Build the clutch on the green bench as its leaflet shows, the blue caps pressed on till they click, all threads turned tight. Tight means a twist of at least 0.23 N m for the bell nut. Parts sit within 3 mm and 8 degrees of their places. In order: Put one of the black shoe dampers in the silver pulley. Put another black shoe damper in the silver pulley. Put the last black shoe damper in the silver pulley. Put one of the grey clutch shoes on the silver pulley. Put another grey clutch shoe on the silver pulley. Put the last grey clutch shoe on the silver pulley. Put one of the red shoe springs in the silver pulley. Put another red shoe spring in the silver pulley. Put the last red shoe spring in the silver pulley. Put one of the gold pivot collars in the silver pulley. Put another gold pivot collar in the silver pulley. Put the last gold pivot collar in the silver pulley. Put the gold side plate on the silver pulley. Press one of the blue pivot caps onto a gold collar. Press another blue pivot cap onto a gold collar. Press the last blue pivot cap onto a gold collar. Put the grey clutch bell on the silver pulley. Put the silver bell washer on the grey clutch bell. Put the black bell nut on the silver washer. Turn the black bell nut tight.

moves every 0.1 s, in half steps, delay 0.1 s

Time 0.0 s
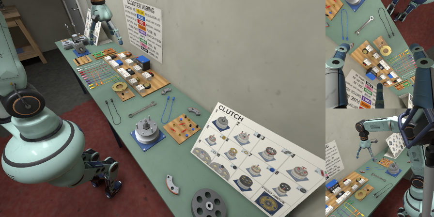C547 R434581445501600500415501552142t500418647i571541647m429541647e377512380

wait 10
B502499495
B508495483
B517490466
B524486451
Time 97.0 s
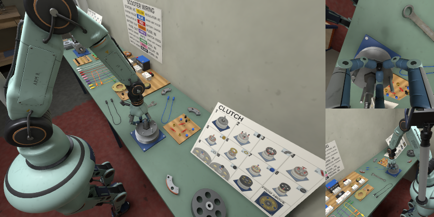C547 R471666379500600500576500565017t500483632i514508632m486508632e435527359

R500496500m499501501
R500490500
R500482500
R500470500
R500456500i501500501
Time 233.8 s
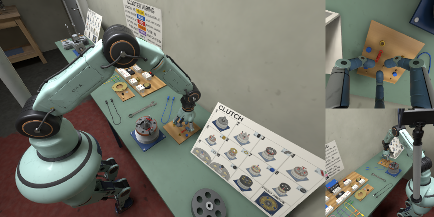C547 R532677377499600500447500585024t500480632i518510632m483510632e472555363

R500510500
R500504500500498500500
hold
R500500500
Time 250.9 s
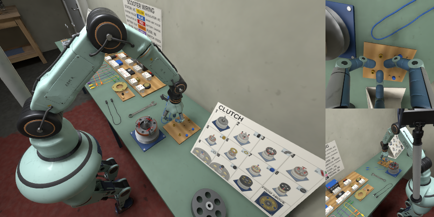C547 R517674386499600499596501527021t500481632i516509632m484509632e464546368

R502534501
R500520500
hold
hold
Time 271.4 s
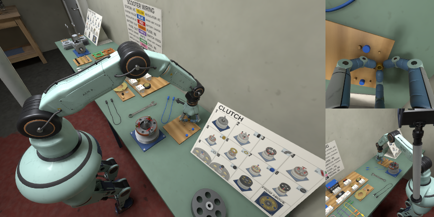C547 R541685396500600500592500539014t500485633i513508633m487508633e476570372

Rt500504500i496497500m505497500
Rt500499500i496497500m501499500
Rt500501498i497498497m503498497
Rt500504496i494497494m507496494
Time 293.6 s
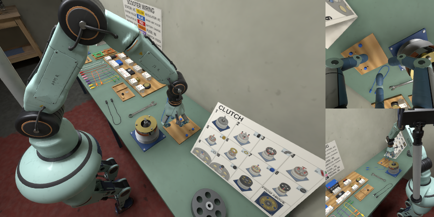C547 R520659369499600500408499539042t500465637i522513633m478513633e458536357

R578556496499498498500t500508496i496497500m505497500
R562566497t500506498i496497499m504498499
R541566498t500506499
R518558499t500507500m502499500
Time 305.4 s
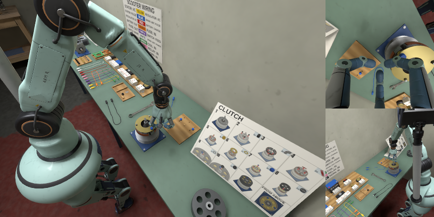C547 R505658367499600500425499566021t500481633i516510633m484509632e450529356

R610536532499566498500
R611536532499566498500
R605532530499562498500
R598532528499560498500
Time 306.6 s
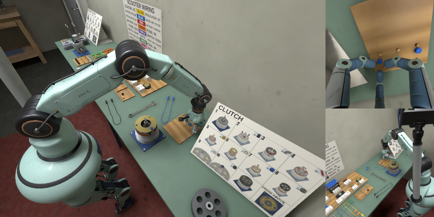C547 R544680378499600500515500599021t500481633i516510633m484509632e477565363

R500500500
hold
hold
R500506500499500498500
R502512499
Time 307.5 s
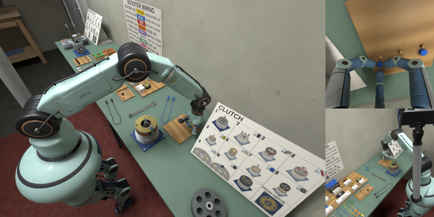C547 R545685378500600500515500599021t500481633i516510633m484509632e479567363

R500506500
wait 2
R500500500t500505500i495497500m504498500
hold
Rt500505500m504498500
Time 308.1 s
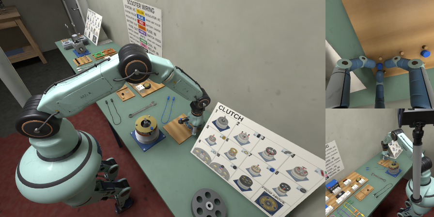C547 R545685378500600500515500599017t500484633i514509633m486508632e479568363

Rt500504500i495497499m504497500
Rt500504500i495497499m504497500
Rt500500499i498498498m502499499
Rt500503497i495497496m505497496
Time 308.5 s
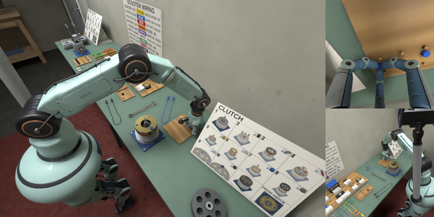C547 R545685378500600500515500599010t500487633i511507634m489507633e479568363

Rt500505495i492495493m508495493
hold
hold
R500496500
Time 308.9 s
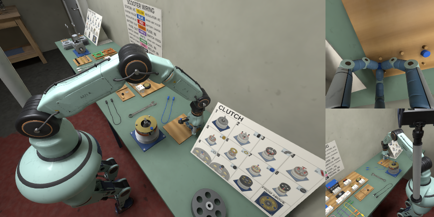C547 R545685378500600500515500599008t500488632i510506632m489506632e479568363

R500488500
R496482501
R490480503500498500500
R480476504
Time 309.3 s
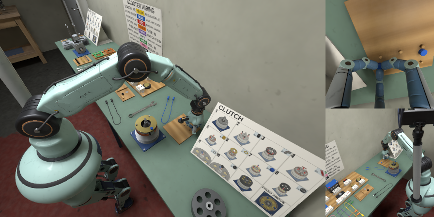C547 R544683378500600500515500599008t500487632i510506632m489506632e477565363

R466474506500498500500
R445468506500496500500
R430460504500494500500
R421456500498494501500
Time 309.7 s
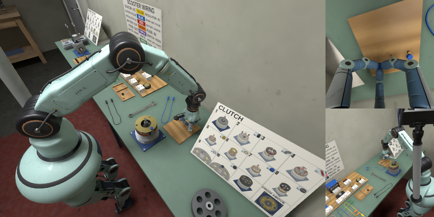C547 R535676379501600500512500599008t500487632i510506632m489506632e470552364

R415452494499494502500
R411448489501494502500
R412450484501494502500
R413450482499494502500
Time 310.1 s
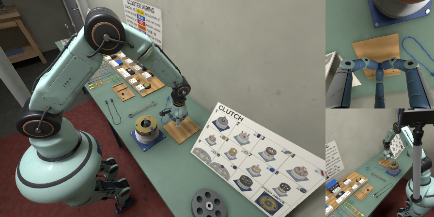C547 R516665378501600500507500600008t500487632i510506632m489506632e457536362

R413450482499494502500
R411450482499492502500
R411450480499492502500
R413450482501494502500m508496493
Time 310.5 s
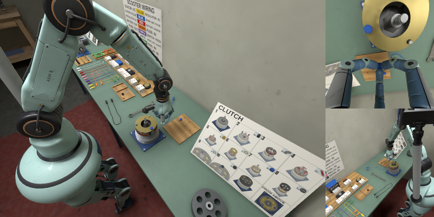C547 R497654374501600500502500600008t500487632i510506632m489506632e440523358

R413450482501494502500
R415456481499494502500
R422470483499494502500
R434490488501492502500
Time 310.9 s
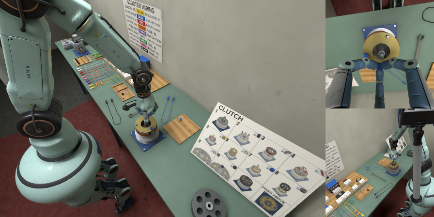C547 R478644370501600500498500600008t500487632i510506632m489506632e422514352

R449514490501492502500
R466534491499494502500
R482548495499496502500i493496496
R491546498500496500500
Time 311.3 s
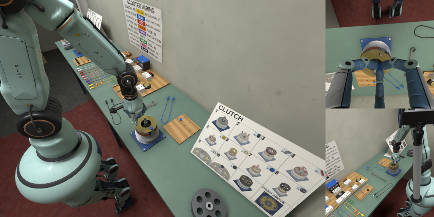C547 R468649368500600500492500600008t500487632i510506632m489506632e423514352

R496532501500498500500
R498516501
R500506500
hold
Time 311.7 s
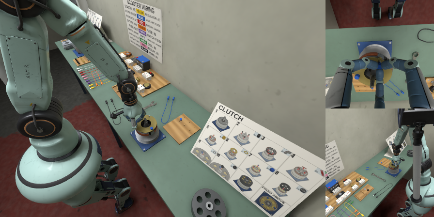C547 R467655368500600500491500600008t500487632i510506632m489506632e427516354

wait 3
R500502500
R500504500
R501506502
R501506502
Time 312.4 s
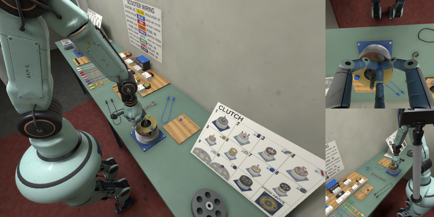C547 R467655368500600500491500600008t500487632i510506632m489506632e427516354

R501508502
R500508500
R502508499
R502508499
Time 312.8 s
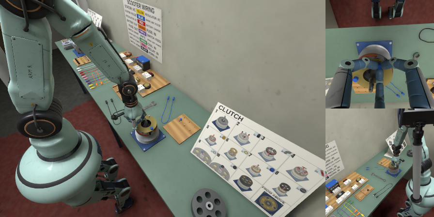C547 R467657368500600500491500600008t500487632i510506632m489506632e429517355

R500506500
hold
hold
R500502500t500506496i492495494m510494492
R500504500t500509494i487493491m514492488
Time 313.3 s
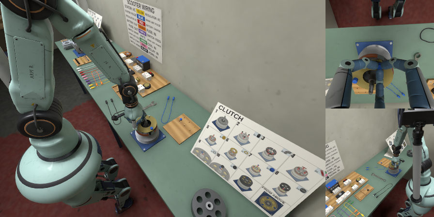C547 R467658368500600500491500600008t500488631i510506632m489506632e430518356

R500504500t500510494i487493490
R500506500m514491487
R500508500
R500510500
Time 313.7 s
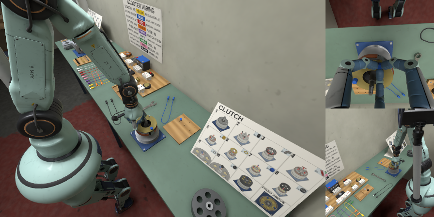C547 R467658368500600500491500600008t500488631i510506632m489506631e430518356

R500512500
R500514500
R500500500t500510494i486492489m514492490
hold
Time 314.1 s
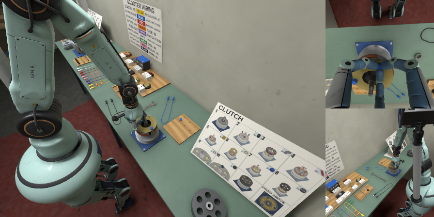C547 R467659368500600500491500600008t500488632i510506632m489506631e430518356

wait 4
Rt500508494i487493491m512493491
Rt500504498i494497497m505497497
Rt500499500i501500500m499500500
Rt500497500i502501500m498501500
Rt500495500i504502500m496503500
hold
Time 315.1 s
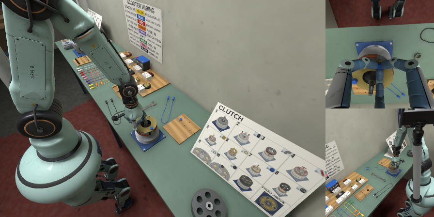C547 R467659368500600500491500600012t500486632i512507632m488507632e430518356

Ri503502500
Rt500498500
Rt500499501i502501501m499500501
Rt500499501m499500501
R500498500
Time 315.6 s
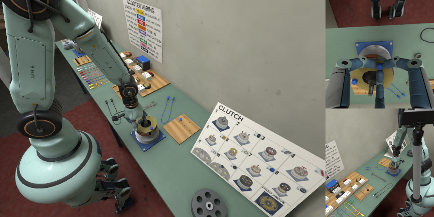C547 R467659368500600500491500600020t500482632i515509632m485509632e431518356

R500492500
R500484500m499500500
R500468500500496500500
R505450503500494500500
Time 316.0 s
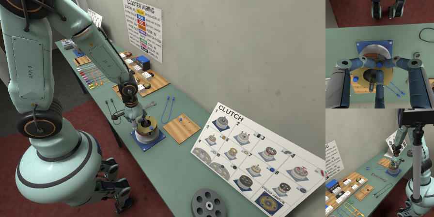C547 R467655368500600500490500600021t500482633i516509633m484509632e427516354

R517446509500490500500
R532454516500488500500
R550476523500488500500
R566500533500488500500
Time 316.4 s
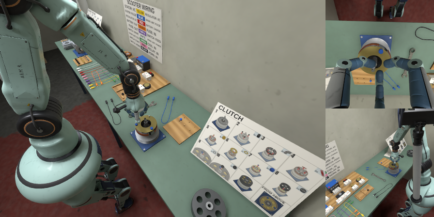C547 R474645372501600500482500598021t500482633i516509633m484509632e423515353

R576522538501490502500
R583534540500488500500
R587540541500488500500
R590542543501488498500
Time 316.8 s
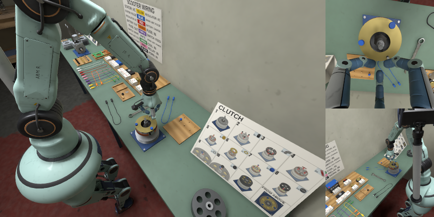C547 R492652380499600499473500596021t500482633i516509633m484509632e439523360

R588544543501490498500
R586542544501490498500
R588542543501488498500
R590544543501488498500
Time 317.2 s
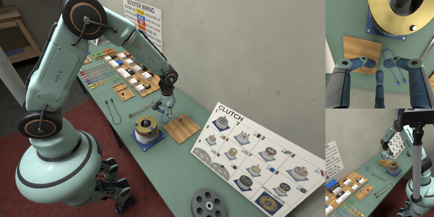C547 R512661390500600500465500594021t500482633i516509633m484509632e455536367

R580546539501488498500
R571550535501488498500
R551554525501490498500
R529558514502492499500
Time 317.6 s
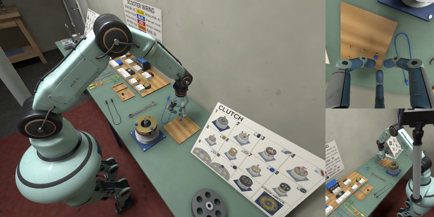C547 R527672397500600500457500590021t500482633i516509633m484509632e466552372

R512544505
R504530501499498498500
R500514500
hold
